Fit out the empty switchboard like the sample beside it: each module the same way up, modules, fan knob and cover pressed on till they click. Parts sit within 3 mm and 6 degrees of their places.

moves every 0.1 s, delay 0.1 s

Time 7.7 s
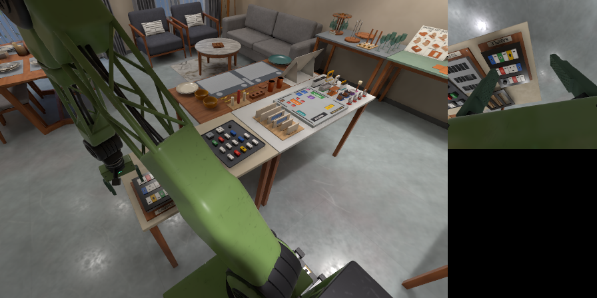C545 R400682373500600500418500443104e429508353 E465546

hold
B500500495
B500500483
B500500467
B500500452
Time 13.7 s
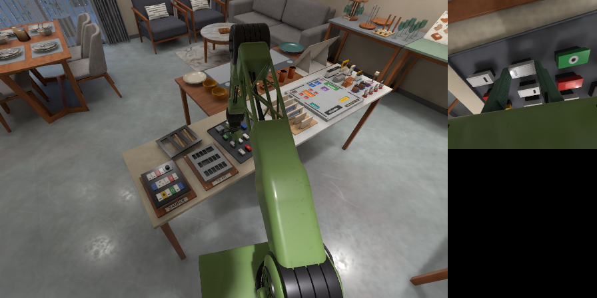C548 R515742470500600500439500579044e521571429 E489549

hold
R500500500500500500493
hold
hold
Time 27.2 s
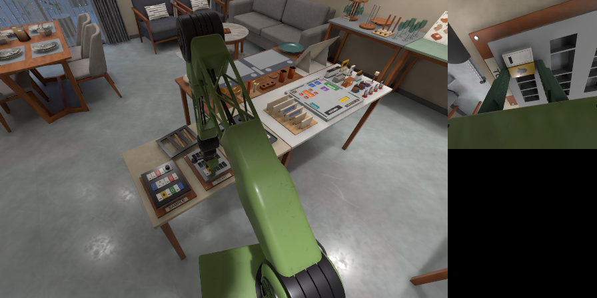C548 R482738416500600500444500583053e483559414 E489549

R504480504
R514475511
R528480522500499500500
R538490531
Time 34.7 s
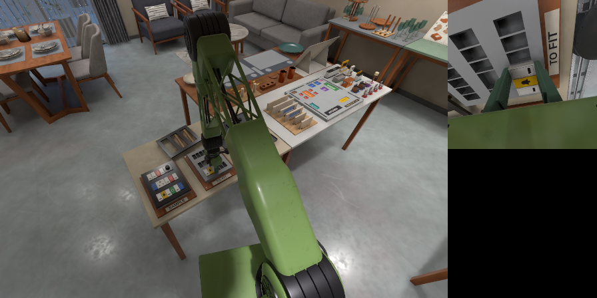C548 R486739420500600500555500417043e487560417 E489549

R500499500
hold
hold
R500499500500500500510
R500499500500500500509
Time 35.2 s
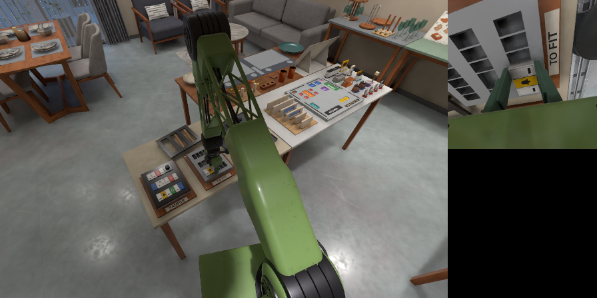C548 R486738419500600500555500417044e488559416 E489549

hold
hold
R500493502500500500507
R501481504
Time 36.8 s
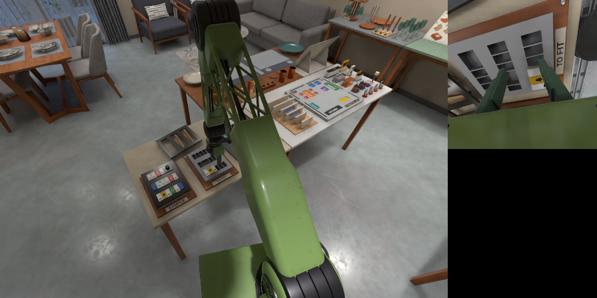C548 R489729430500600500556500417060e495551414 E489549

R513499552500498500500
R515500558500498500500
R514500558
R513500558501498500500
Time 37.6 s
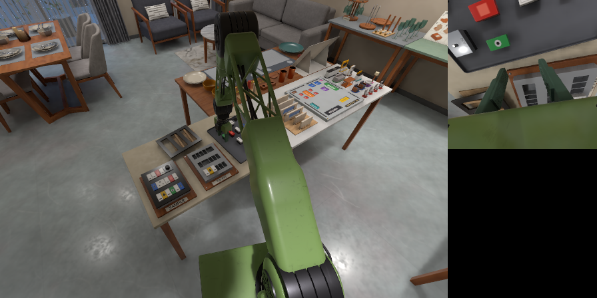C548 R500729474500600500561499421060e510562424 E489549

R506511526
R504513514
R502512505
R500506501
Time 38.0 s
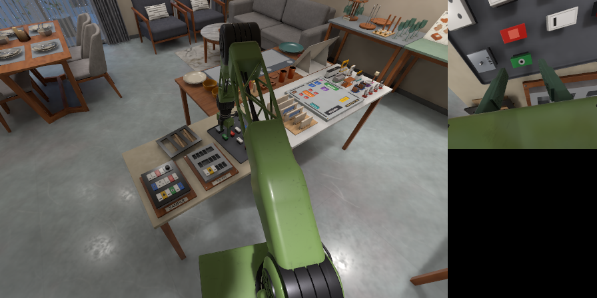C548 R503734487500600500562500422060e513572428 E489549

hold
hold
R500508500
R500515500
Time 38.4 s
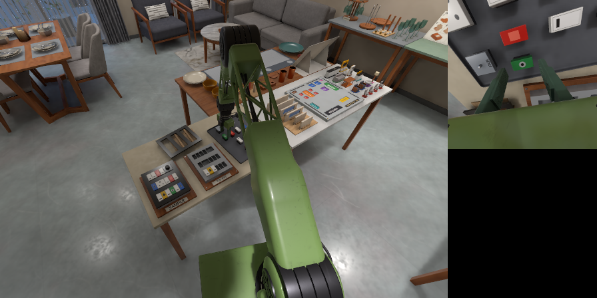C548 R503735487500600500562500422060e513572429 E489549

R499518500
R499514500500500500478
R500508501
hold
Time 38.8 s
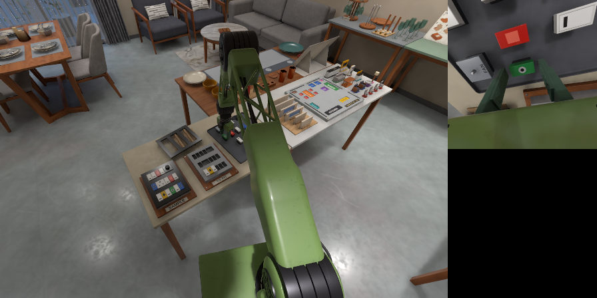C548 R502741487500600500562500422060e513577431 E489549

hold
hold
hold
R500500500500500500493
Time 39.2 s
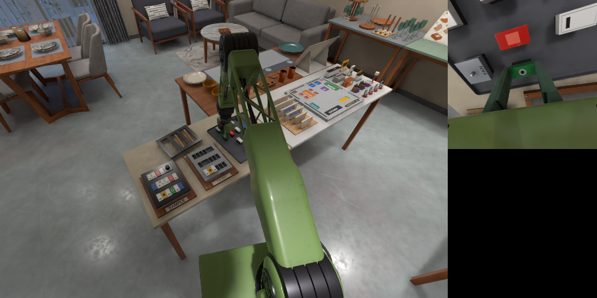C548 R502742487500600500562500422044e513578431 E489549

hold
hold
R500486499
R499472497
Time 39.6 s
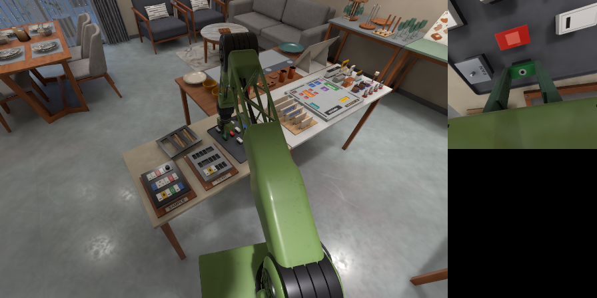C548 R502742487500600500562500422043e513578431 E489549

R497464486500501500500
R495467472
R493477457500501500500
R491488446500502500500
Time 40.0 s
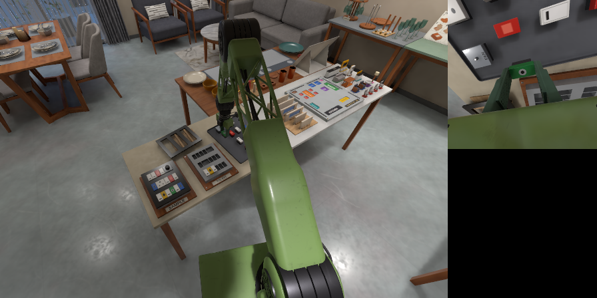C548 R501729481500600501561500421043e512564425 E489549

R490497442499502500500
R490499441499502500500
R490500441499502500500
R490500442499502500500
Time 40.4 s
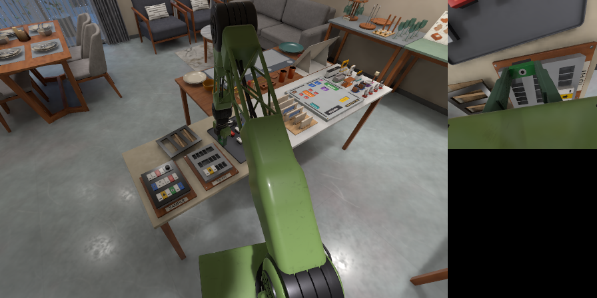C548 R497726456500600501559501419043e507553418 E489549

R490501446
R492501451500502500500
R493502459
R494503467499501500500
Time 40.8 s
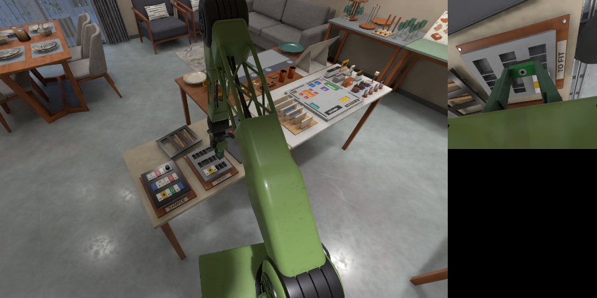C548 R493726431500600501557501418043e498548413 E489549

R496506479
R498508489
R500506496
hold
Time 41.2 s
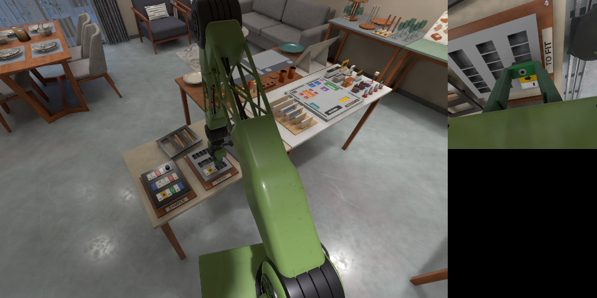C548 R491728422500600500556500417043e495550413 E489549

hold
hold
R500508501
R500516501
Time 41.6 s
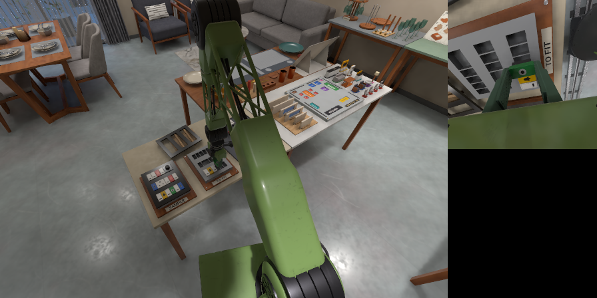C548 R491730423500600500556500417043e494551414 E489549

R500517501500501499500
R500513500
R500511499
R500512500
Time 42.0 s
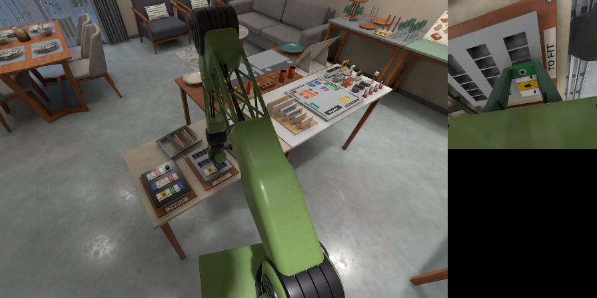C548 R491735423500600500555500417043e493556416 E489549

R500514500
R500515500
R500516500
R500515500
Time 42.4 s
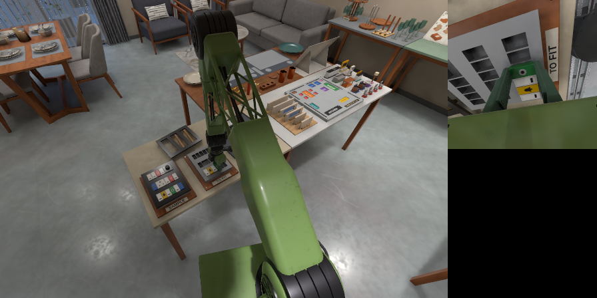C548 R491739423501600500555500417044e493560418 E489549

R500506500
R500501500
R500499500
hold
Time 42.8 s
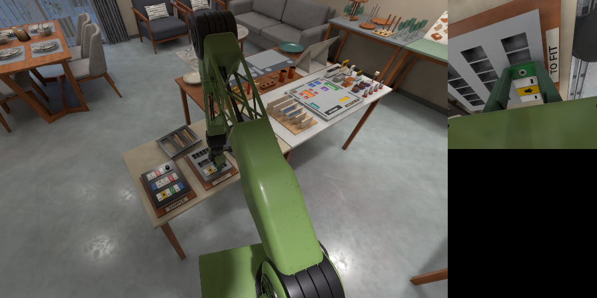C548 R491738423501600500555500417043e493559418 E489549

hold
R500500500
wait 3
R500500500500500500510
hold
hold
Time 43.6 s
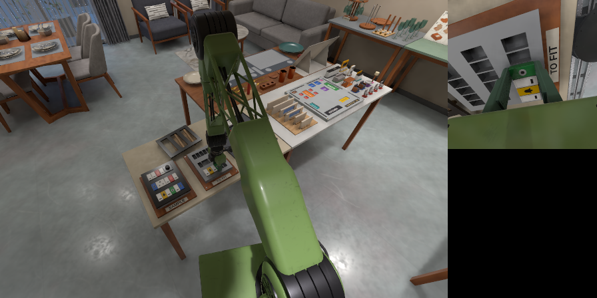C548 R491738423501600500555500417046e493560418 E489549

hold
R500495501500500500506
R502483503
R503477505
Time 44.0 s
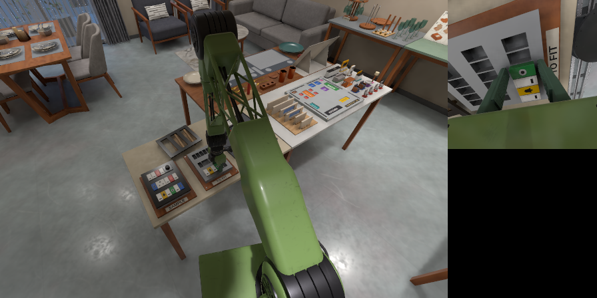C548 R492737423501600500555500417060e494556416 E489549

R505484507
R506494510500499500500
R507498511
R507496511
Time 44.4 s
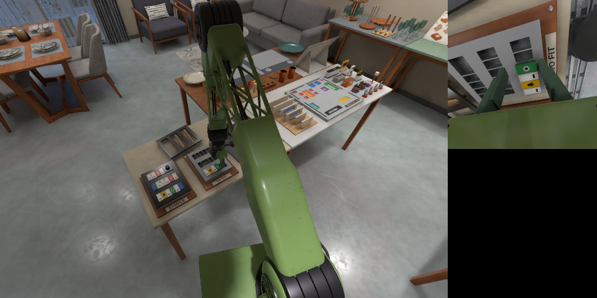C548 R494731426500600500556500417060e497552415 E489549

R507496511
R507497511
R507497512
R514497524500499499500
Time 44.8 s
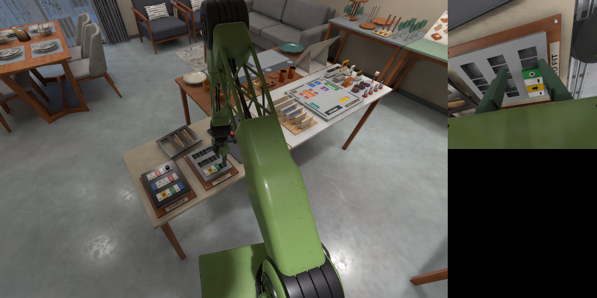C548 R497729431500600500556500417060e501551416 E489549

R524498539500498499500
R531500547500498500500
R531500549
R530500549500498500500
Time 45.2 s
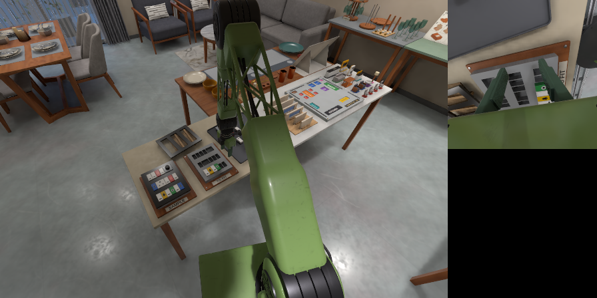C548 R506729446500600500558500418060e511553419 E489549

R530500549
R529501546501498500500
R526502542501498500500
R521506534
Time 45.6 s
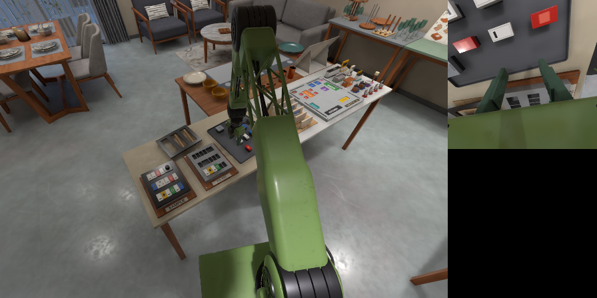C548 R519729467500600500560500420060e524558424 E489549

R516510527501499500500
R510512517501499500500
R504513507
R501509501
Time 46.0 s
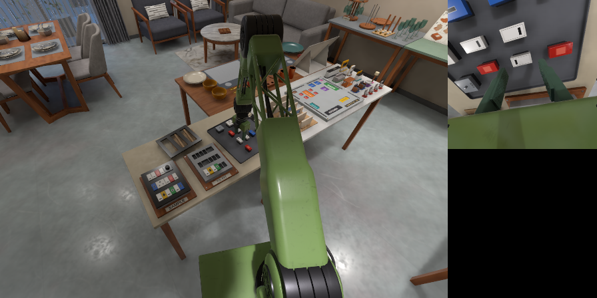C548 R526732479500600500562500421060e530565428 E489549

R500503500
hold
hold
R499508500
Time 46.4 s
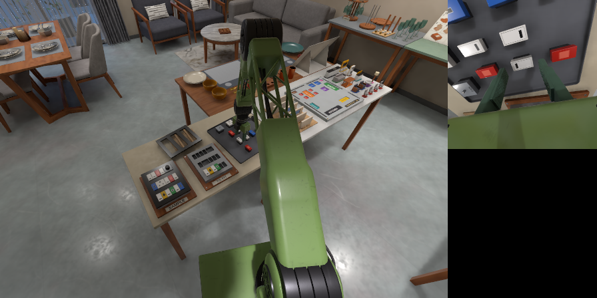C548 R526735479500600501562500421060e530567429 E489549

R498515499
R498518499
R500514500500500500478
R500507500
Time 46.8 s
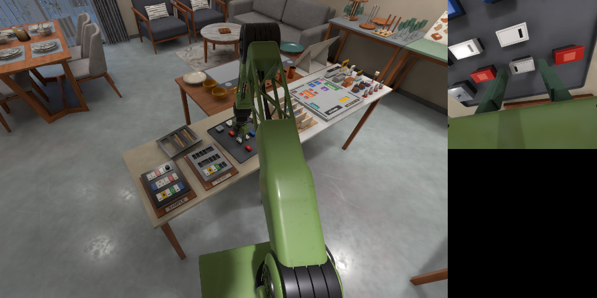C548 R526741479500600500562500421060e530572431 E489549

R500503500
hold
hold
hold
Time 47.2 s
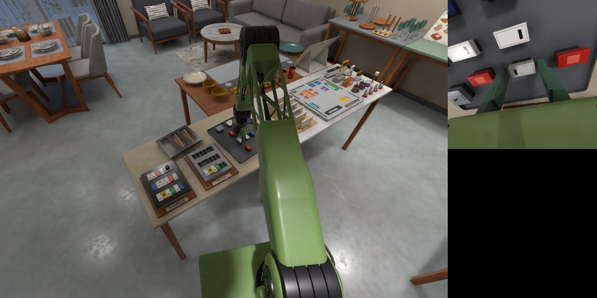C548 R526742479500600501562500421045e530573431 E489549

hold
hold
R500500500500500500493
hold
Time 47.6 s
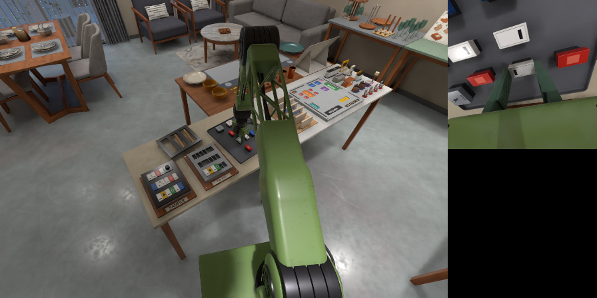C548 R526742479500600500562500421044e530573431 E489549

hold
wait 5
R501500500
hold
hold
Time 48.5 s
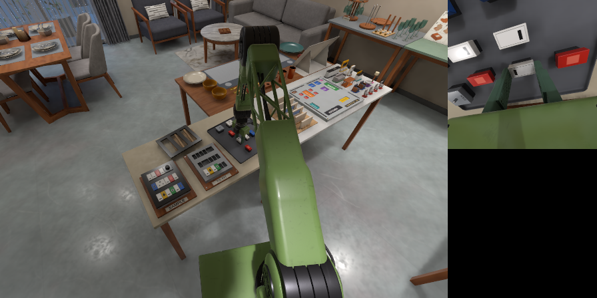C548 R526742479500600500562500421043e530573431 E489549

hold
R500491500500502500500
R499482500500506500500
R498474497500515500500
R496472494500525500500
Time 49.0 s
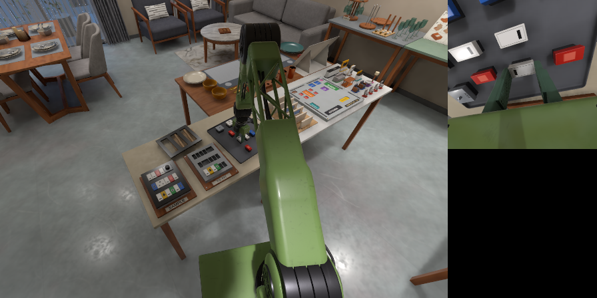C548 R526737479500600501556500417043e530567429 E489549

R493476487500533500500
R490482481499537500500
R488488478499538500500
R487492478500538500500
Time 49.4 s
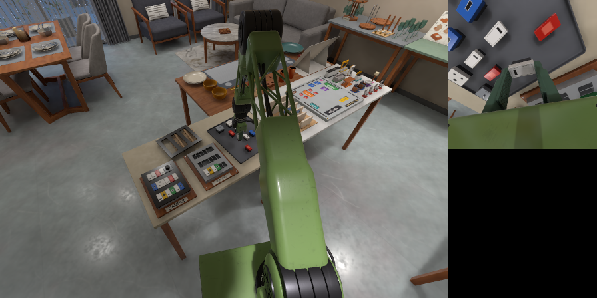C548 R523728473500600500516500401043e528559425 E489549

R486496476500538500500
R486498475500538500500
R486499475500537500500
R487500476500537500500
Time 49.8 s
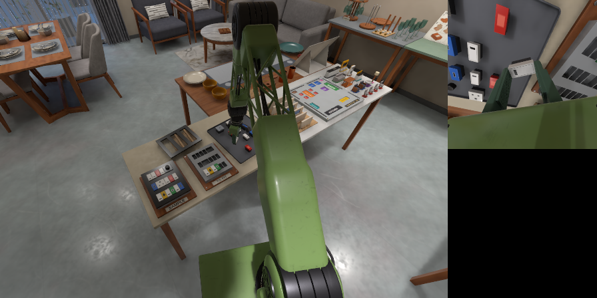C548 R516725462501600501453501412043e521553421 E489549

R486501476500537501500
R486500476500537501500
R487499476500537500500
R487500476499537500500
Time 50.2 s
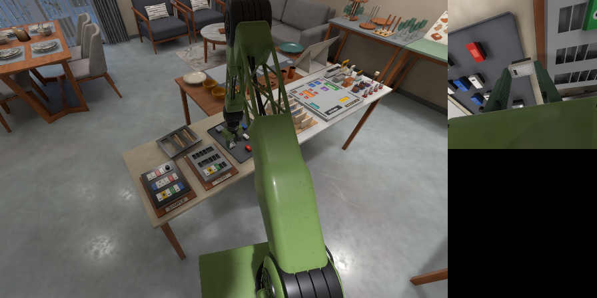C548 R510726451500600501413501450043e515551419 E489549

R486500476499537500500
R487500476500537500500
R487500477500536500500
R487500477500535500500
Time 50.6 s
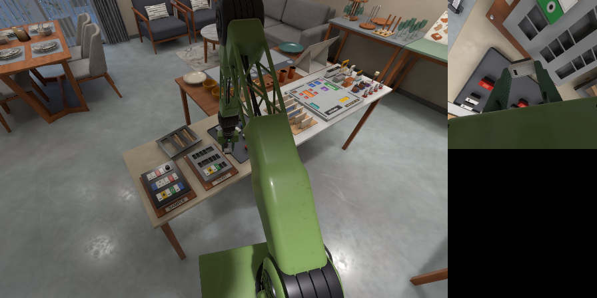C548 R505726442501600500400501497043e510549417 E489549

R488501479500535500500
R488501480500535501500
R489501481500535501500
R490502482500533500500
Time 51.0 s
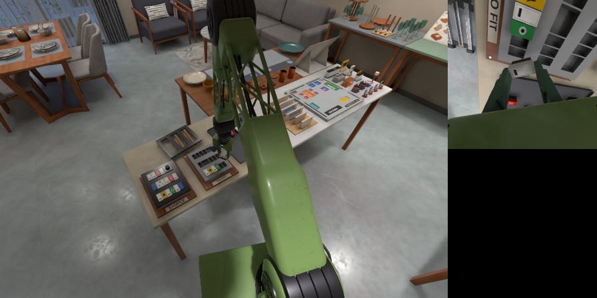C548 R499726431500600500416500554043e503548415 E489549

R491503484500531500500
R494505490499522500500
R498506496499512500500
R500505500
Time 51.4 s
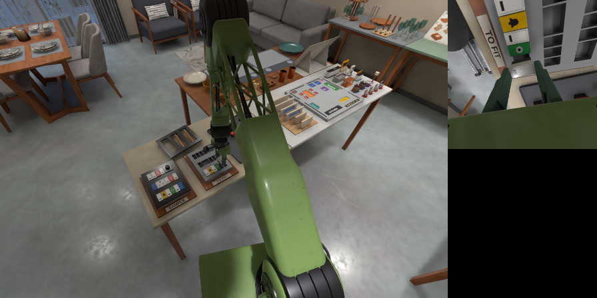C548 R496727426500600500443500582043e500550415 E489549

hold
R500500500501500500500
hold
hold
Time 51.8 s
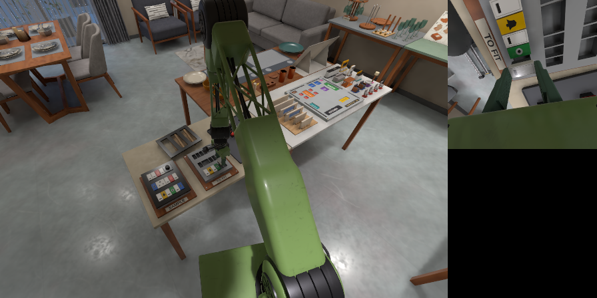C548 R496728426500600500444500583043e499550415 E489549

R501507500
R501515500
R500517501
R500513500500500500500
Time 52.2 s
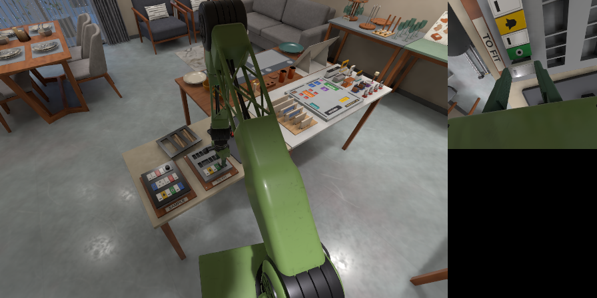C548 R496732426500600500444500583043e499553416 E489549

R500511500
R500511500
R500514500
R500515500
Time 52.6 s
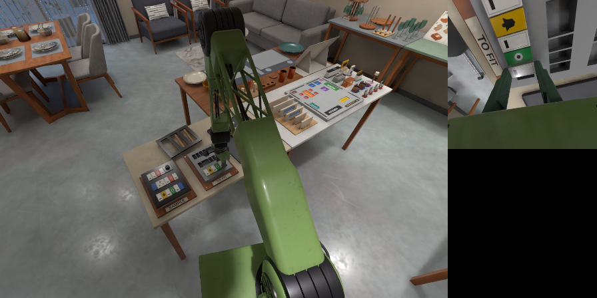C548 R496737426500600500444500583043e498559419 E489549

R500514500500500500504
R500512500
R500506500
R500501500
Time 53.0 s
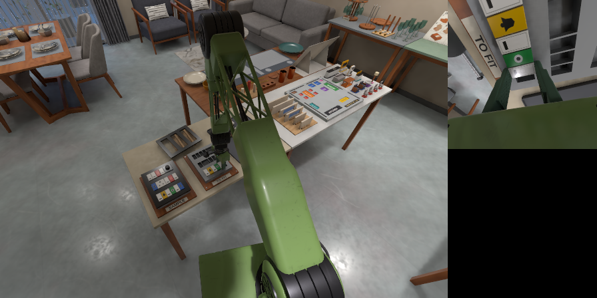C548 R496738426500600500444500583043e498560420 E489549

R500499500
hold
hold
R500499500500500500510
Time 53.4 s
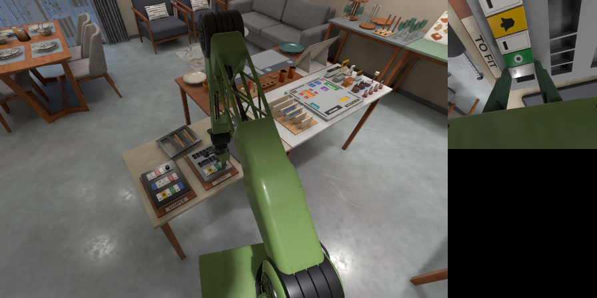C548 R496738426500600500444500583044e498559419 E489549

R500499500500500500509
hold
hold
R501493502500500500507
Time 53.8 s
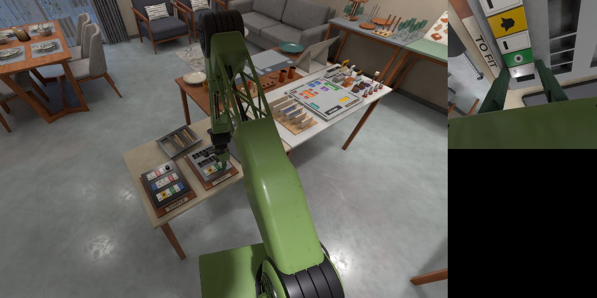C548 R496738426500600501444500583053e498559419 E489549

R503480504
R506477507
R509486511
R510495514
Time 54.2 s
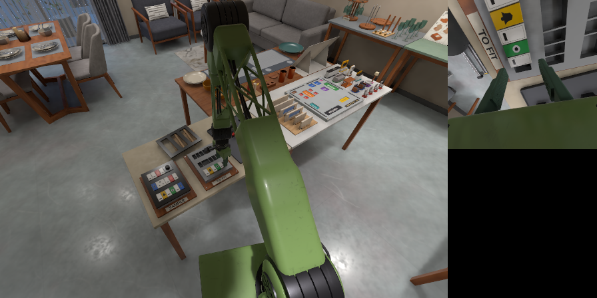C548 R499731429500600501444499583060e502552417 E489549

R510497514
R510496513
R510497514
R515497522500499499500
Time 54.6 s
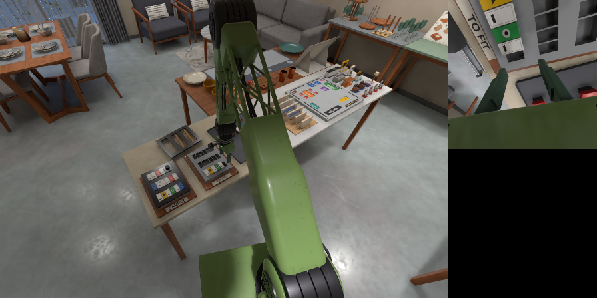C548 R503729434500600500444500583060e506552418 E489549

R527498536
R536499547500499500500
R538500550
R537500550500498500500
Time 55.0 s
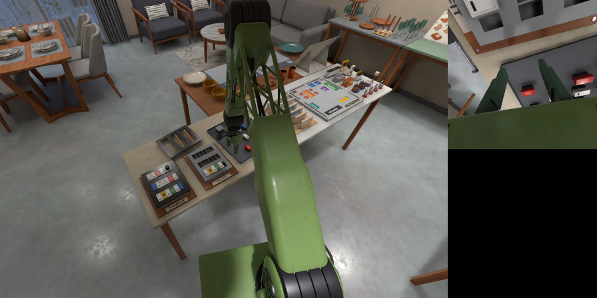C548 R515728451500600500443500582060e517553420 E489549

R537500551
R538500551501499500500
R538500551501499500500
R536501549500498500500
